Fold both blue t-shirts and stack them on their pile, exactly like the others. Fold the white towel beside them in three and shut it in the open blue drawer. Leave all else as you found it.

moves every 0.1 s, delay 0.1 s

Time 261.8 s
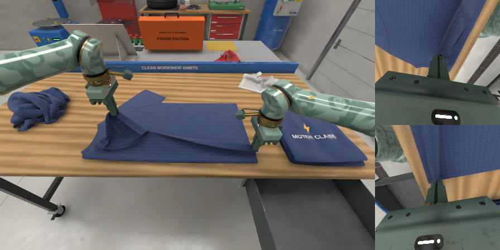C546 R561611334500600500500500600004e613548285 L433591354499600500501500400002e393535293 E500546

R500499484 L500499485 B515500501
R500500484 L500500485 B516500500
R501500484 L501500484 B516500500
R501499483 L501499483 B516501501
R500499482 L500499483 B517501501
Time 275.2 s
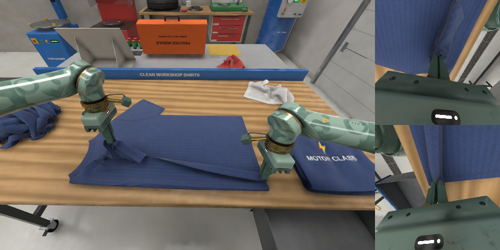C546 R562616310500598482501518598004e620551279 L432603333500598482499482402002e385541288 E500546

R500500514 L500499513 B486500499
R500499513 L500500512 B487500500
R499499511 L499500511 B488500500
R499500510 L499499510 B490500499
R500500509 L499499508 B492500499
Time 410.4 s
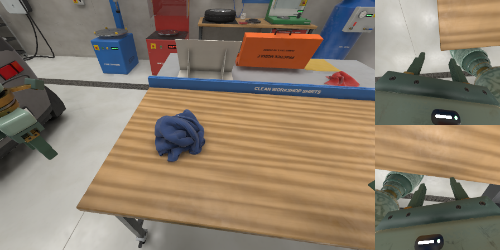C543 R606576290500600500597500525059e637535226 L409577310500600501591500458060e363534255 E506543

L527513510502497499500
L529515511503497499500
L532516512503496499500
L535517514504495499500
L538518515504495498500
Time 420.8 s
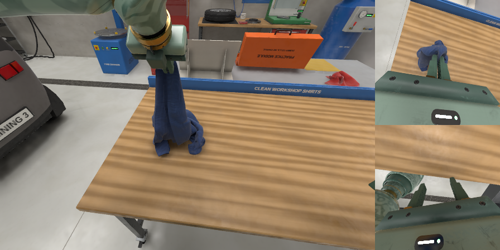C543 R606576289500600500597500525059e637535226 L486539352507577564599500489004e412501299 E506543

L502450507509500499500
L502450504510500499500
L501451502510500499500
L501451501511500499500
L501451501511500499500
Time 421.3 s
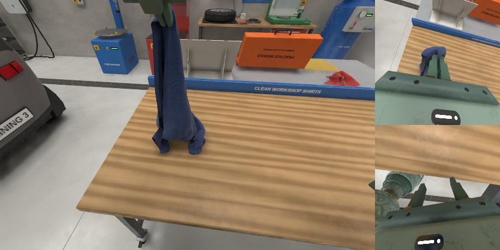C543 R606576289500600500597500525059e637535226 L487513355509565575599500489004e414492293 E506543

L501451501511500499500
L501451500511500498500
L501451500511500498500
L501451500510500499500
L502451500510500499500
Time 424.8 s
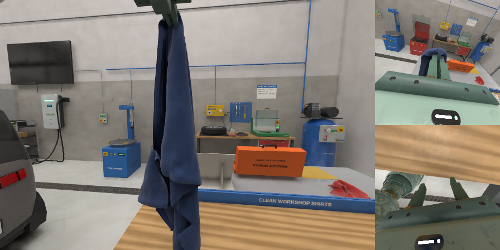C506 R606590286500600500597500525059e637549222 L489443354511509599599500489004e436486273 E506506

hold
hold
hold
hold
hold
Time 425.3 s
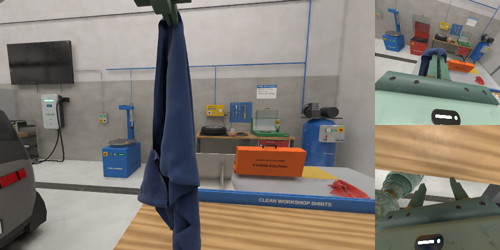C506 R606590286500600500597500525059e637549222 L489443354511509599599500489004e436486273 E506506

hold
hold
hold
hold
hold
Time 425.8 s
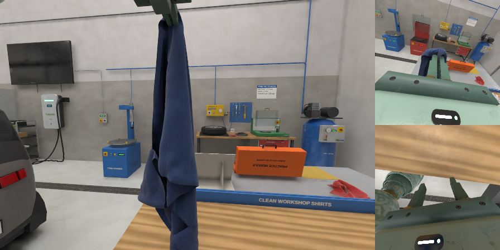C506 R606590286500600500597500525059e637549222 L489443354511509599599500489004e436486273 E506506

hold
hold
hold
hold
hold
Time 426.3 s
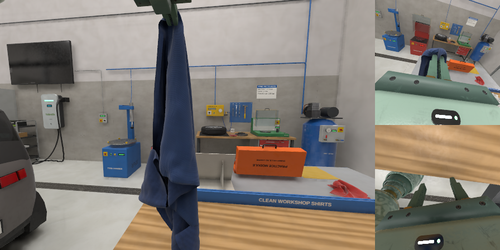C506 R606590286500600500597500525059e637549222 L489443354511509599599500489004e436486273 E506506

hold
hold
hold
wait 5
E500502
E500518
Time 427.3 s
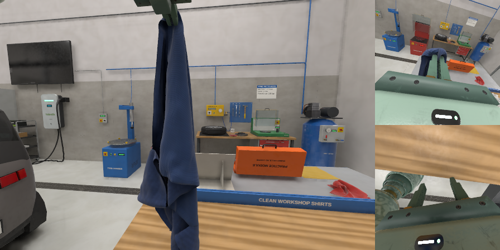C506 R606590286500600500597500525059e637549222 L489443354511509599599500489004e436486273 E506506

E500546
E500572
E500583
E500571
hold
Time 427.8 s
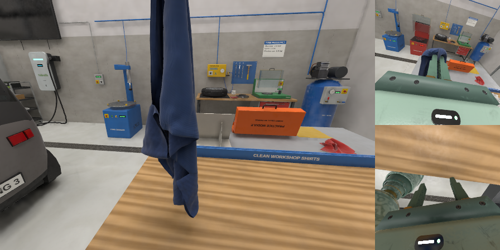C522 R606583287500600500597500525059e637543223 L490436354511509599599500489004e436480274 E506522

hold
hold
hold
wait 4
R500498499
R500496499e500497500 L500499500e497497499
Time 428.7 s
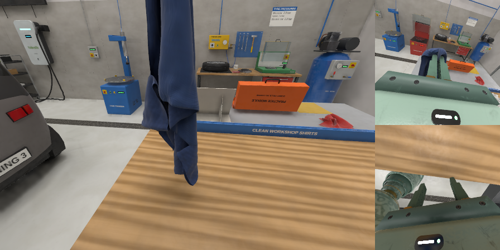C528 R606581287500600500597500525059e637540223 L490434355511509599599500489004e436478274 E506529

R500495500e500495500 Le495495499
R499494499e500493500 L499500499
R499492499e500492499 Le493495501
R500490500e500490499 Le493493501
R500489500e500489499 Le493492500
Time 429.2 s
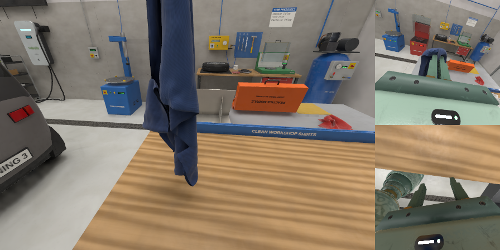C528 R606581288500600500597500525059e637540224 L490437356511509599599500489004e434478275 E506529

R500487499e499487499 Le492491500
R500486499e499486499 Le491490501
R500485500e499484499 Le491488501
R499484500e499483499 Le491488500
R499482499e499482499 L500500500e491487500
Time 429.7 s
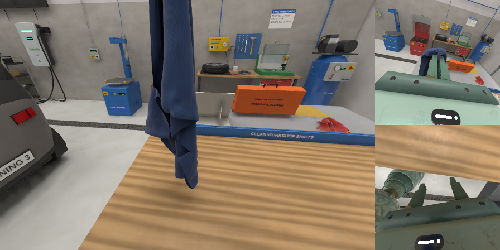C528 R607581291500600500597500525059e637540227 L490444359511509599599500489004e430480278 E506529

R500481499e499482499 Le491486500
R500480500e499480499 Le491486501
R500479500e499480499 Le491486501
R500478500e499480499 Le491485501
R500479499e499479499 Le492485501
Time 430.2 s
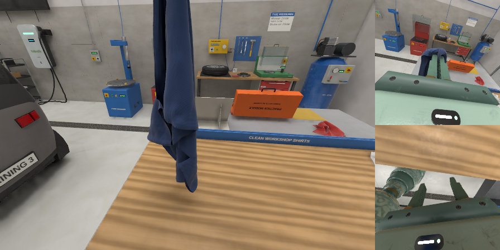C528 R607581295500600500597500525059e637540230 L490455362511509599599500489004e425483282 E506529

R499478499e499479499 Le492485500
R499477499e499480499 Le493485500
R500477500e499480500 Le494485501
R500477500e499479500 Le494485501
R500478500e499479499 L500499500e495485501
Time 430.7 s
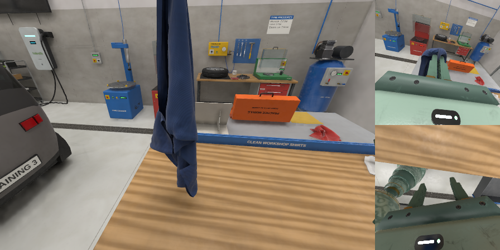C528 R607580298500600500597500525059e637540233 L491466365511509599599500489004e421486285 E506529

R500478500e499480499 Le495486502
R500479500e499481500 Le495486502
R500479499e499481499 Le495485501
R499479499e499480499 Le496485501
R499480499e499481500 Le496486502
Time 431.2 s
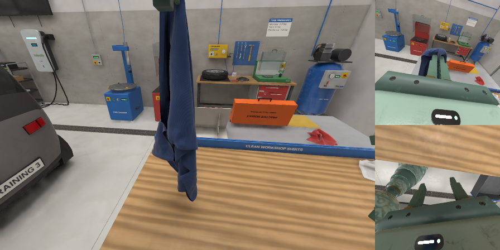C528 R608580300500600500597500525059e636541236 L491477368511509599599500489004e419490288 E506529

R500481500e499481500 Le496486502
R500480500e499481500 Le497485502
R500480500e500481499 L500499500e497485502
R500481499e500481499 Le498485502
R500482499e500482499 Le498486503
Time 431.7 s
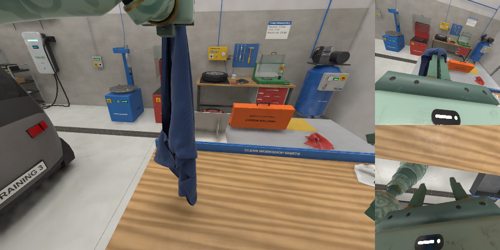C528 R608580302500600500597500525059e636541238 L491488370511509599599500489004e417493291 E506529

R500483500e500482499 Le498486503
R500484500e500482499 Le498485503
R499485500e500484500 L499499500e499488502
R499487500e500487500 Le499490502
R500488499e500490500 L500499499e500492502
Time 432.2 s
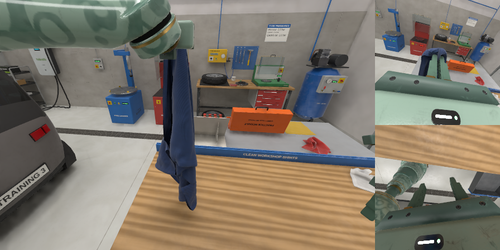C528 R608582303500600500597500525059e636542239 L491499371511509599599500489004e416496294 E506529

R500489499e500491500 L500498499e500492501
R500491499e500493500 Le500493500
R500492500e500494500 Le501492499
R499494500
R499496499 Le501495499
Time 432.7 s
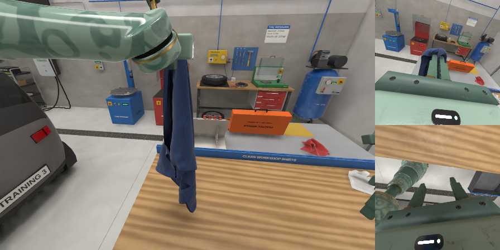C528 R608582304500600500597500525059e636543239 L491504371511509599599500489004e416497295 E506529

hold
hold
hold
R500499500
hold
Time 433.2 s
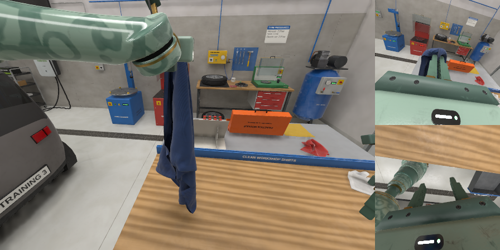C528 R608582304500600500597500525059e636543239 L491505371511509599599500489004e416496295 E506529

hold
hold
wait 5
L500499499498499498500e503496498
L500499499496498496500e505493496
L499499498495497496500
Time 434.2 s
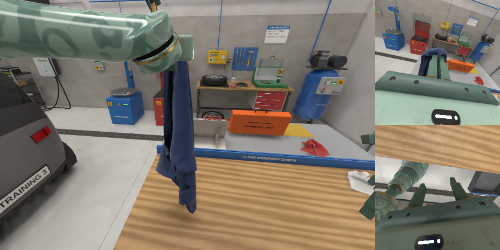C528 R608582304501600500597499525059e636543239 L491505371510511599599498490004e416496294 E506529

L499499498495497495500e505493496
L499499498494496494500
L499500497493496494500
L499499497492496494500
L499499497492496494500
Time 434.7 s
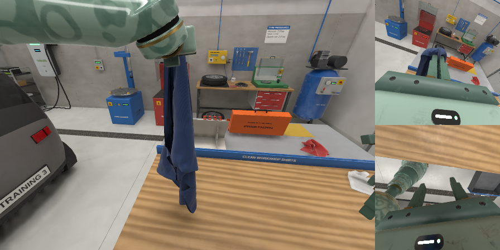C528 R608582304500600500597499525059e636543239 L491505371505522597599487497004e419493293 E506529

L499499497491496493500
L499500497491495493500
L499500497491495492500
L499499497490495492500
L500499497490495492500
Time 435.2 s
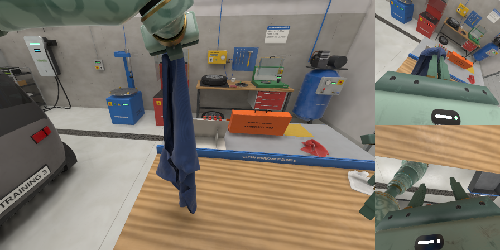C528 R608582304500600500597499525059e636543239 L490505369501538593596475509004e422492293 E506529

L500500496490494492500
L499500496489494491500
L499499496489494491500
L500500496489494492500
L500499496490494492500
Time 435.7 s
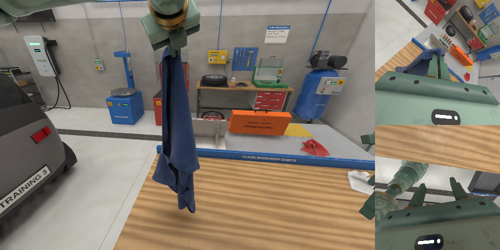C528 R608582304501600500597499525059e636543239 L490505368499556583590464526004e426491293 E506529

L500499496490495491500
L500499495489495491500
L499499495489494491500
L499499496490494492500
L500499496490495492500
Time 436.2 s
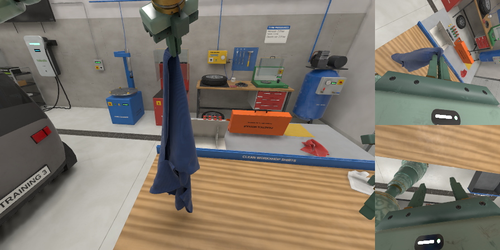C528 R608582304501600500597499525059e636543239 L490505366501572570579457543004e430491294 E506529

L501499496490495492500
L501499496490495492500
L500499495491495493500
L500498496491495493500
L500498496492495494500
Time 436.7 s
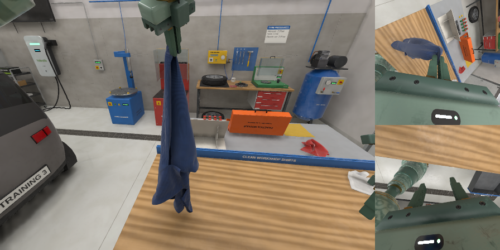C528 R608582304500600500597499525059e636543239 L491505364506583556569456558004e434491294 E506529

L501499496492496494500
L501499496493496494500
L500498497493496495500
L500498497494497495500
L500499497495497496500
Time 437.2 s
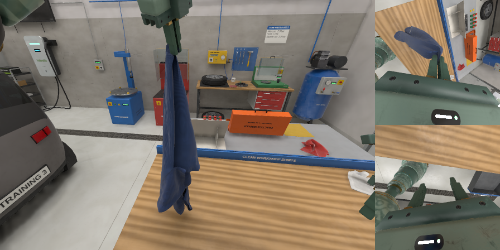C528 R608582304501600500597499525059e636543239 L491505362512589544559458569004e438491295 E506529

L500499497495497496500
hold
hold
hold
hold
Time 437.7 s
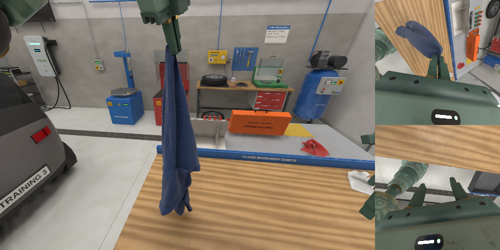C528 R608582304500600500597499525059e636543239 L491504361515591540555459573004e439492295 E506529

hold
hold
hold
hold
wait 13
R485506511505498504500
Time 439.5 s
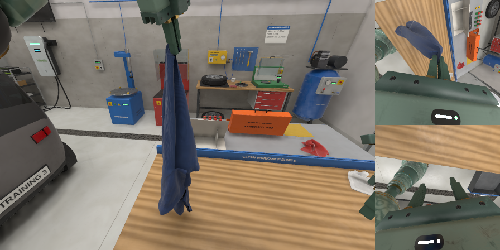C528 R608582304500600500597499525059e636543239 L491504361515590540555459573004e439492295 E506529

R471512523511496509497
R465514529513496511500
R464513530513496511497
R464513529513496511500
R464513528514496511500
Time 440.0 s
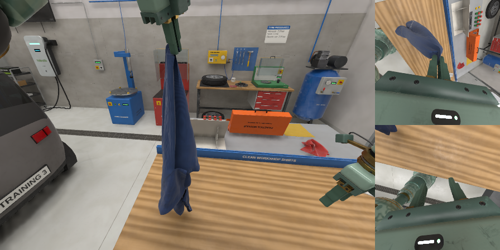C528 R593588317485597518594509532054e635546244 L491504361515590540555459573004e439492295 E506529

R464513528514496512500
R464512528513496512496
R465512529513496511500
R466512527514496511500
R470511520515495510500
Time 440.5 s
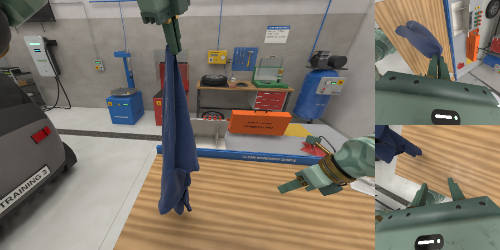C528 R574595332464585537588519543050e633554250 L491504361515590540555459573004e439492295 E506529

R476509512515495509500
R479508507515494508500
R479508506515493508500
R478508506515493508500
R479508507515494508500
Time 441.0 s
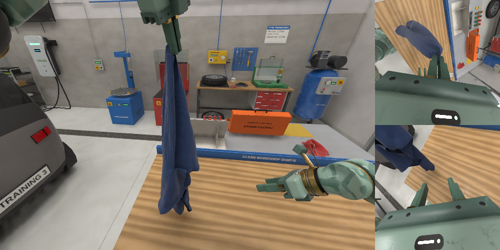C528 R561600339446566552579518558050e631562250 L491504361515590540555459572004e439492295 E506529

R479507506514494508500
R479507505514494508500
R479507505514493508500
R479507505514493508500
R479508506515494508500
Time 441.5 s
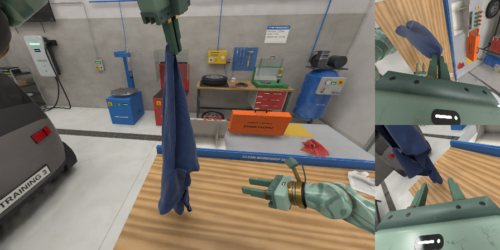C528 R549605342431543559568512572050e628571250 L491504361515590540555459573004e439492295 E506529

R479508505515494507500
R479507505514494507500
R481506504513494507500
R488504502509496505500
R496501500
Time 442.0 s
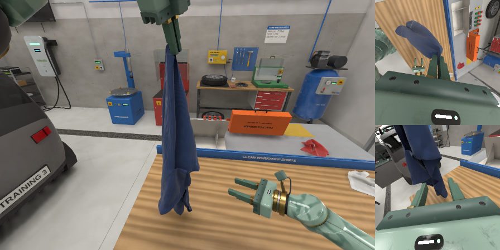C528 R539609345421519558559501581050e618590249 L491504361515590540555459573004e439492295 E506529

hold
hold
hold
hold
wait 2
R490491502499498497503
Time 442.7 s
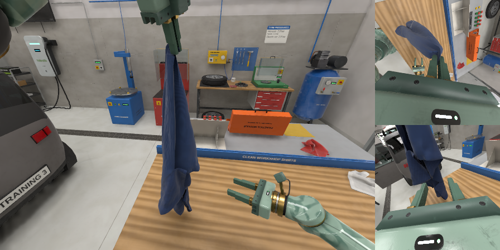C528 R539609345420517558559500581050e616593249 L491504361515590540555459573004e439492295 E506529

R479483505497496494504
R476480507496496492500
R477481506495496492500
R478480506495495492500
R477480505496495493504
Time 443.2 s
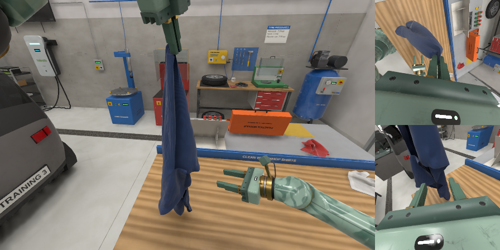C528 R528600348419530551553499585054e618581261 L491505361515590540555459573004e439492295 E506529

R476480505496495493500
R476480506495496493500
R477480507495496492500
R478482506496496493500
R480491506498497496500
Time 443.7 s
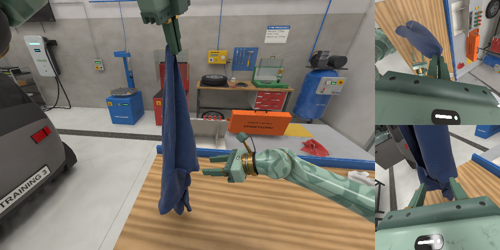C528 R515590351421545541546500589058e612570277 L491505361515590540555459573004e439492295 E506529

R483501506500499499503
R485506506
R485507507500500500500
R485507507
R484507507
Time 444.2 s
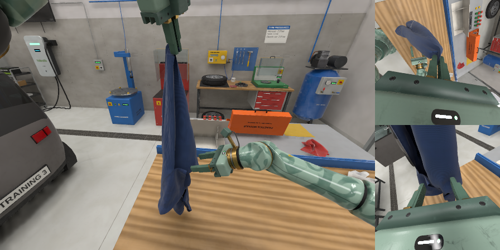C528 R506591355421547539544500590061e604569284 L491504361515590540555459573004e439492295 E506529

R484507507
R485507506
R485507506
R486507506
R491504504500500500497
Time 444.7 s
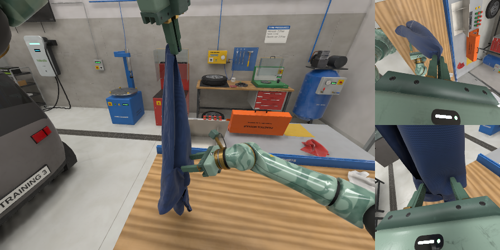C528 R498595359421547539544500590061e596571289 L491504361515590540555459573004e439492295 E506529

R497501501500500500496
hold
R501500499500500500503
hold
hold
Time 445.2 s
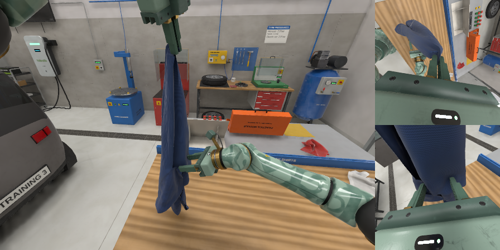C528 R496596360421547539544500590060e593572290 L491504361515590540555459573004e439492295 E506529

hold
R500499499
hold
hold
hold
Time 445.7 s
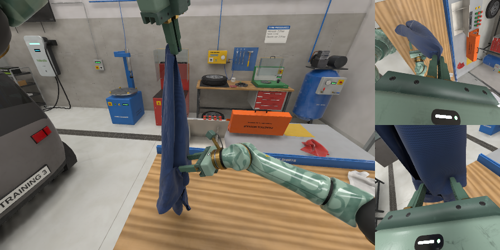C528 R496596360421547539544500590060e593572290 L491504361515590540555459573004e439492295 E506529

hold
hold
hold
hold
hold
hold
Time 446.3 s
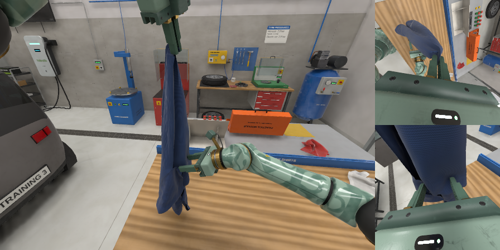C528 R496596360421547539544500590060e593572290 L491504361515590540555459573004e439492295 E506529

hold
hold
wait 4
R499499500500500500490
R499499500500500500490
R499499500500500500490
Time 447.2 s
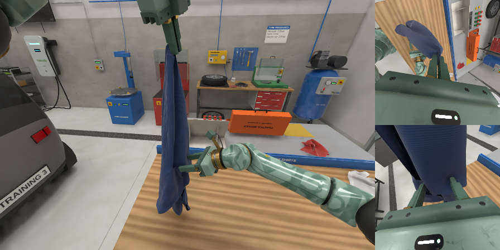C528 R496596360421547539544500590052e593572290 L491504361515590540555459573004e439492295 E506529

R499499501500500500490
R498499501500500500490
R498499500501500500490
R499499500501500500490
R499500500500500500490
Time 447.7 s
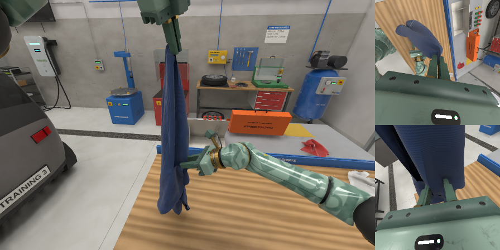C528 R495596361421547539544500590030e592572290 L491504361515590540555459573004e439492295 E506529

R499499501500500500490
R498499501500500500490
R498499500500500500492
R499499500500500500495
hold
